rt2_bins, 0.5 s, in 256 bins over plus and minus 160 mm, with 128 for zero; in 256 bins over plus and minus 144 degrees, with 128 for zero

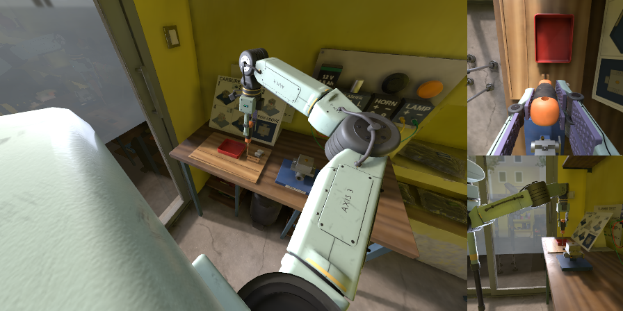R 655 386 983, 0 0 -100, 96 28 0, 31. Base. Camera 216 56 1352, 52 50 -69, 69 -73 0

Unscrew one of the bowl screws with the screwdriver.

0 127 130 143 128 128 128 209 128 128 128
